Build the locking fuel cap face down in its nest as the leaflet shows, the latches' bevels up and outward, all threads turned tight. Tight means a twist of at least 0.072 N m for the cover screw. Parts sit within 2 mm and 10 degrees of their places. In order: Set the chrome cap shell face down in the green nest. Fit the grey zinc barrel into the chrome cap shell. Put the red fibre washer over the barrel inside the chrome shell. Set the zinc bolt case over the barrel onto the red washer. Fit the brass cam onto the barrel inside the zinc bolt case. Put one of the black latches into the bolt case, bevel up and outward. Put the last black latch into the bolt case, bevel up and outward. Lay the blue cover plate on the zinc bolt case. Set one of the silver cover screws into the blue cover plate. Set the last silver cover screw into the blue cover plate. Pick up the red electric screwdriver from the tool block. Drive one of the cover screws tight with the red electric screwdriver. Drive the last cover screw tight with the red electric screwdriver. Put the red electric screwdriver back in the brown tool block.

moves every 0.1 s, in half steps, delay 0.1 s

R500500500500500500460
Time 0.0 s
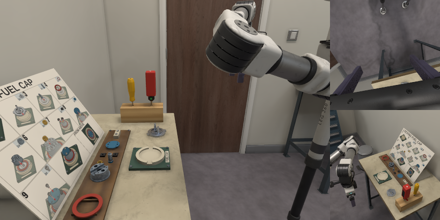C521 R567544441500600501493501400110e534508360

R487500498500498500460e506492490
R470500495498494501460e515476476
R445500490497490499500e518480466
R424500488500486500460e513500464
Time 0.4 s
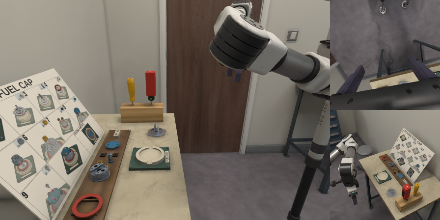C521 R561544440500600500497500400085e537505356

R408500485500482500467e507514467
R399500483500482500500e509506470
R396500483500482500500e520480469
R394500484501480502500e518476479
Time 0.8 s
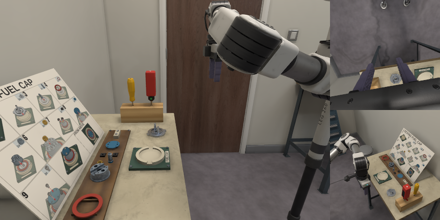C521 R540544437501600500510500401052e539505349

R394500484499480503500e506494490
R393500482499480503500
R394502484500480500500
R394500484501480502500
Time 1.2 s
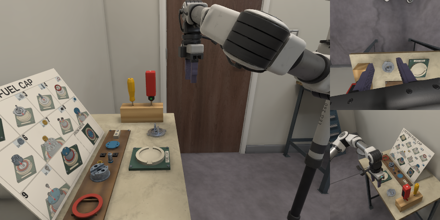C521 R517544433501600500525500403052e539505348

R399508485499482503500
R412518488499484503500
R430542492501488502500
R444572493501490502500
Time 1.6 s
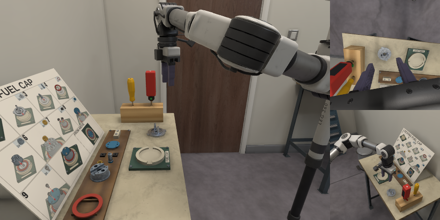C521 R498548430500600500537500407052e537508351

R461590495500494500500
R477594499500496500500
R488586499
R495572498
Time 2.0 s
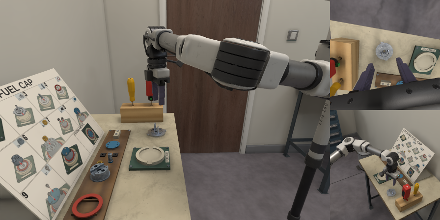C521 R492567430501600500540500408052e535518351

R499554498
R500538500
R500520500
hold
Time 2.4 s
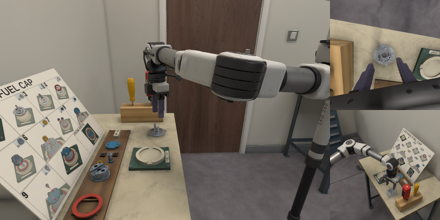C521 R492576429500600500540500408052e534522350

hold
R501502502
R498510501499498503500
R496518500
R494530501
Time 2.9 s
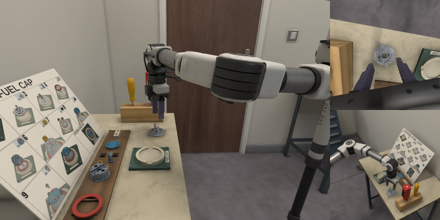C521 R491578429499600500541500409052e534523350

R492538502
R494542501500498500500
R496542500
R497538499
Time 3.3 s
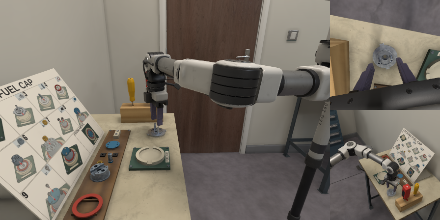C521 R490586430499600500541500409052e534527351

R500530500
R501522502
R500516500500500500482
hold
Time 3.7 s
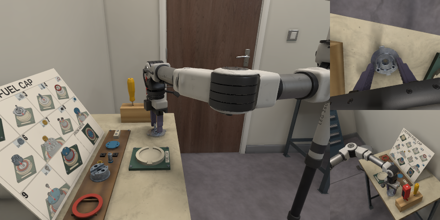C521 R490592430499600500542500409052e533530351

hold
hold
R500500500
hold
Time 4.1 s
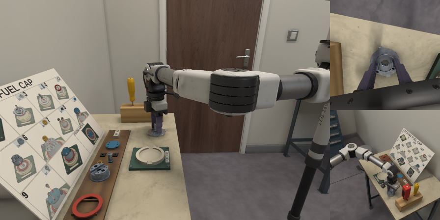C521 R490593430499600500542500409041e533530351

R500496500500500500492
R500482500
R499464498500498500500
R499452485500490500500
R498452467500476500500
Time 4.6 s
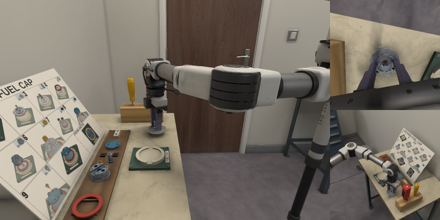C521 R490586429499600500544500410041e534527350

R496464441499456498500
R496480419500438496500
R493492404499428494500
R492496400497424495500
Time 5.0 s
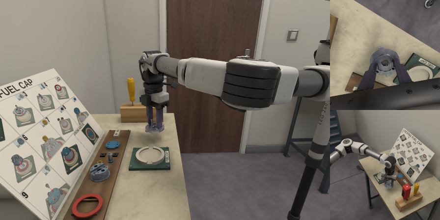C521 R488581412502600500577498436041e540523339

R492500400495426496500
R495502405497430495500
R495504417497438495500
R494508433495448496500
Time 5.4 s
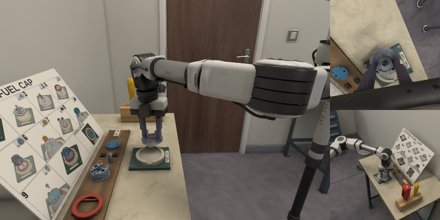C521 R487582392506600500598494484041e547522329

R496514454496466497500
R499518473497480499500
R501516488
R499508498
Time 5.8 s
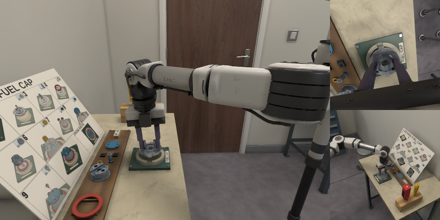C521 R486585385508600499600492502041e549523326

hold
R500500500
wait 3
R499502503
R499508503502500499500
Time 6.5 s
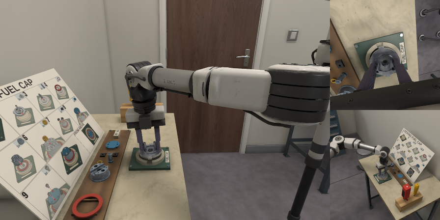C521 R486586385508600499600492502041e549524326

R499510503
R500508500
R500504500
R497502499501500502500
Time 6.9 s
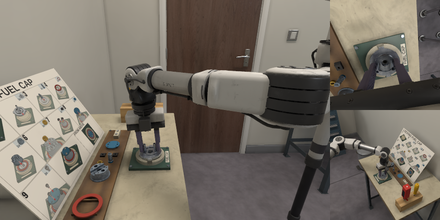C521 R486588386508600500600492502041e549525326

R497502499500500504500
R500502500500500509500
R503502501499500512500
R503504501500500509500
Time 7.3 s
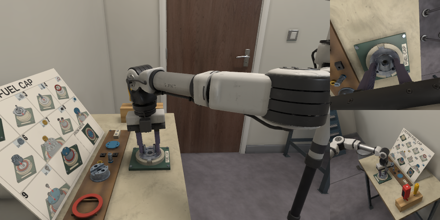C521 R486588386503600500600497502041e550525324

R503504501500500504500
hold
R500502500
hold
R500502500500500500510
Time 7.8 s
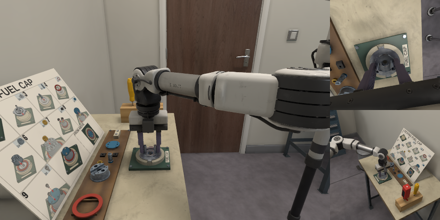C521 R486589386500600500600500502041e551525323

R500502500500500500508
hold
hold
hold
R500488500
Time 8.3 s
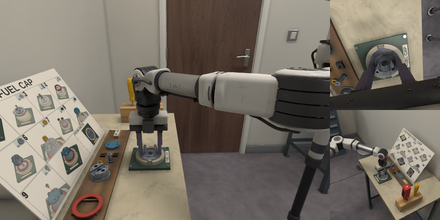C521 R486589386500600500600500502049e551525323

R500470500
R496456500500494500500
R490450498500484500473
R475462495500462500500
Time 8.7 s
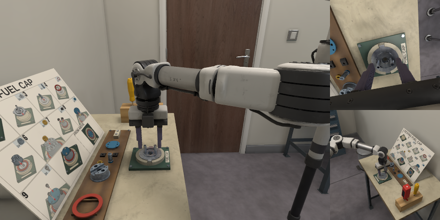C521 R486582386500600500600500505049e551521324

R460480492500436500500
R448494491500418500500
R440498489498408501500e476502531
R437498488498402501500
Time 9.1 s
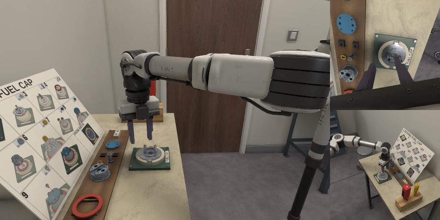C521 R476578384500600501585499553029e547519330

R437500488498400501500
R440502489499406503500
R443504491499412503500
R452510491498424501500
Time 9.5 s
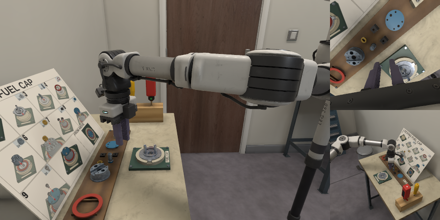C521 R463578382500600501529499596022e541520338

R460518492498438501500
R474524493499458503500
R487524498499480503500
R496516500498494501500
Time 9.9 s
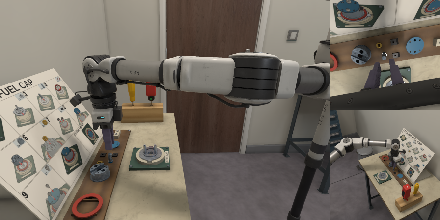C521 R456582380500600500489500599022e538522343

hold
R500502500500500500500
hold
hold
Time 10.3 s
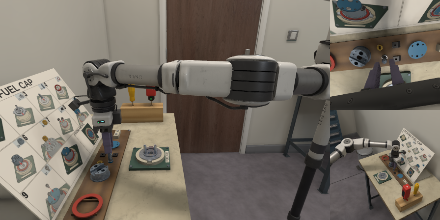C521 R455584380500600500488500599022e538523343

R500500500500488500500
R500500500500468500500
R500500500500444500500
R500500500498424501500
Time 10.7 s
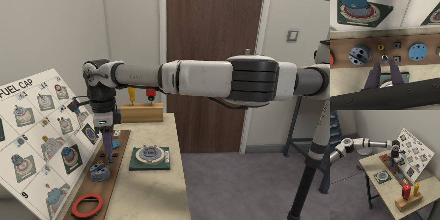C521 R455584380500600500472500596022e538522343

R499500498498412501500
R499498498499408503500
R500500500501416502500
R502500499500430500500
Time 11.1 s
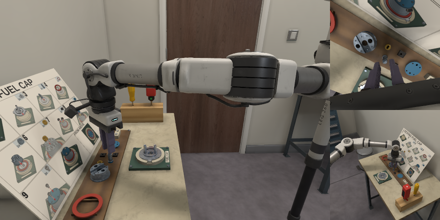C521 R455583380499600500420500559022e538521343

R502500499500446500500
R500500500500464500500
R500500500500480500500
hold
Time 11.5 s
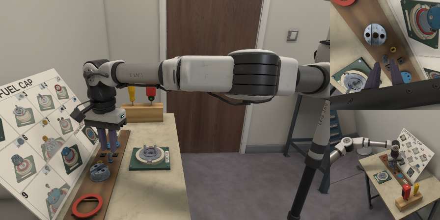C521 R456584380500600500404500528022e538520343

hold
R500508500500500500500
R500518500499498498500
R500526500
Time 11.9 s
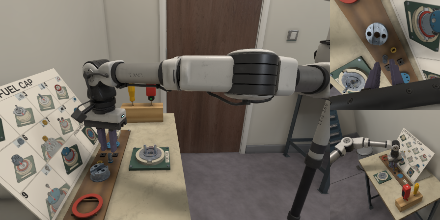C521 R456585380500600500403500526022e538521344

R500528500
R499524498
R499516498500500500486
hold
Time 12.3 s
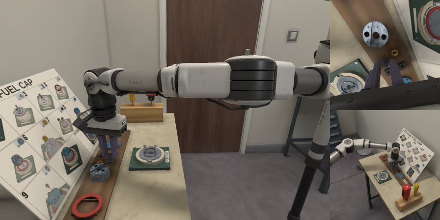C521 R455590380501600500403501525022e537523344

hold
hold
hold
hold
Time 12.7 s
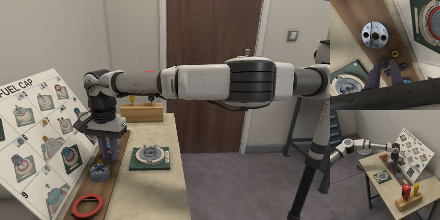C521 R455590380501600500403501525020e537523344

hold
hold
R500498500
R500482500
R503460501500502500500
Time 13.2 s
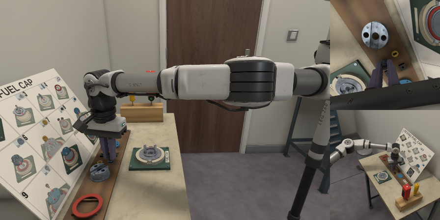C521 R455590380501600500403501525012e537523344

R510438502500512500500
R521428505500524500500
R539440509500548500500
R557462510502570499500
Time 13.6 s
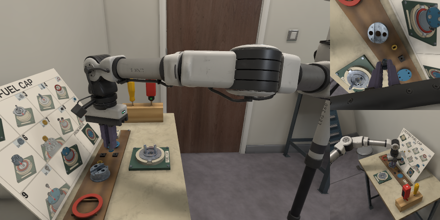C521 R459577381500600499408500538012e540515340

R573482514502588499500
R581496516501598497500
R581502516501600497500
R575508514501594497500
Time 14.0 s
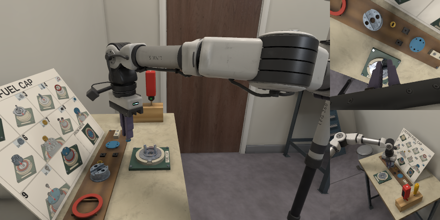C521 R474573384499600499451500587012e548513330

R560520511501574497500e524520465
R540532508502550499500
R521538505502526499500
R506536503
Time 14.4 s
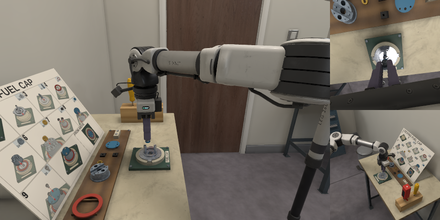C521 R486578386499600500497500600012e552517324

R500524500
R500512500
hold
hold
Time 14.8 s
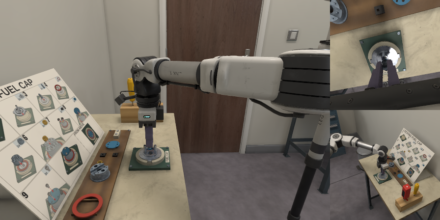C521 R486582386500600500499500600012e551519324

R500500500
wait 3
R499502498497500499500
R501506497
R500510500
R500512500
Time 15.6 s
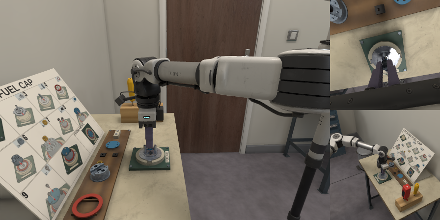C521 R486583386500600499499501600012e551519324

R500512500
R500510500
R500510500
R501510502
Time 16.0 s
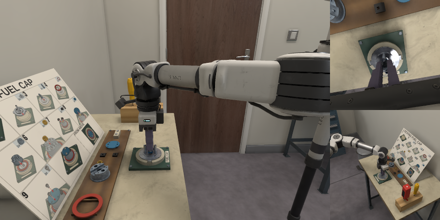C521 R486586385500600499499501600012e551520324

R501510502
R500512500
R500512500
hold
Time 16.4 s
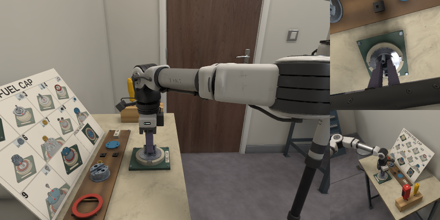C521 R486588386500600499499501600012e551521324

hold
R500500500
hold
hold
hold
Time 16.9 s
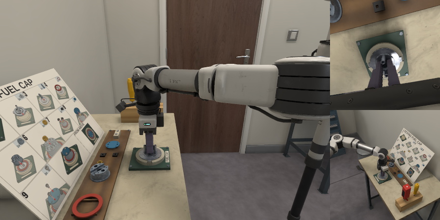C521 R486588386500600499499501600012e551521324

R500500500500500500510
R500500500500500500508
hold
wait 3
R500494500
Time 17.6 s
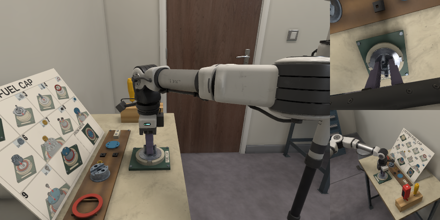C521 R486588386500600499499501600020e551521324

R500480500
R498466496
R493456490
R485460476500500500540
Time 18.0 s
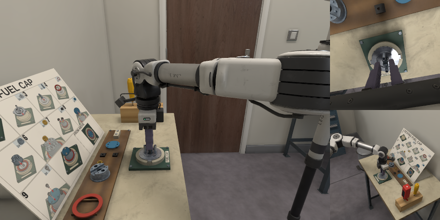C521 R485581385500600499499501600020e551518324

R471474454500500500540
R457488435502500499540
R447496422500500500540
R445500414500500500540
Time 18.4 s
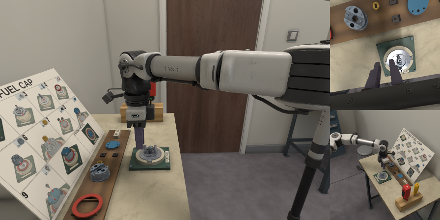C521 R477578372500600500499501600035e552517323

R444502412500500500540
R442502411500500500527
R440500412
R444502414
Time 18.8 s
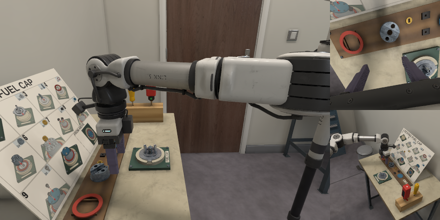C521 R464578353501600500499500600076e550520325

R448510419
R455522431
R466534452
R478540471
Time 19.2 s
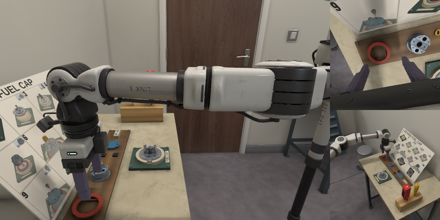C521 R455582338501600500499500600076e544524332

R491536487
R497524495
R498512501
hold
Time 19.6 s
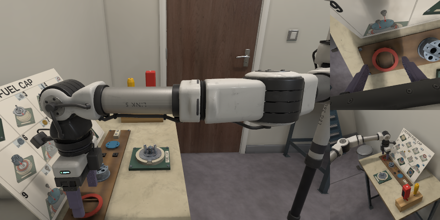C521 R454588336501600500499500600076e543527332

hold
hold
R500510500
R500520500499500503500
R500522500
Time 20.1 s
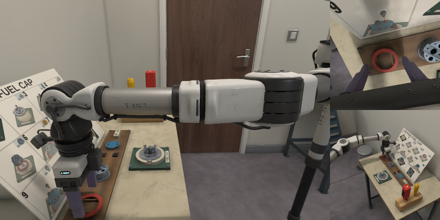C521 R453589336500600500499500600076e544528332

R499516498
R500510500
hold
hold
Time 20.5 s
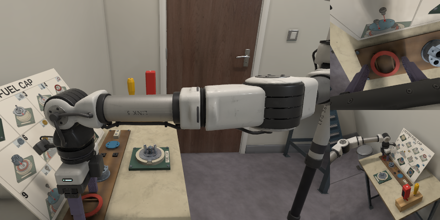C521 R453592337499600499499501600076e544529332

R500500500500500500485
hold
hold
hold
R500496500
